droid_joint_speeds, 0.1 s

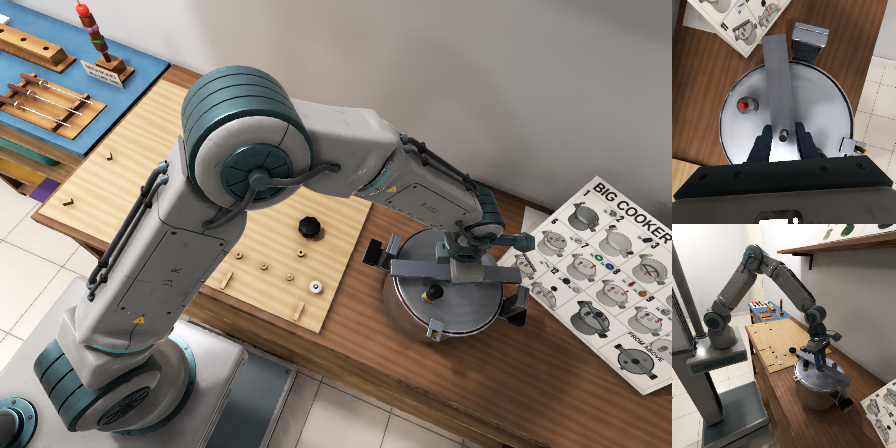R joints 26 36 -29 97 18 35 11, 446 -448 971, 10 -27 -96, -95 -32 -1, 32. Torso joints 533. Base. Camera 100 -247 1626, 46 7 -88, 36 -93 11

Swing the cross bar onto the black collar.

[-0.19, 0.08, -0.23, -0.02, 0.08, 0.06, 0.61, 0.71, 0.000, 0.000, 0.000, 0.00]
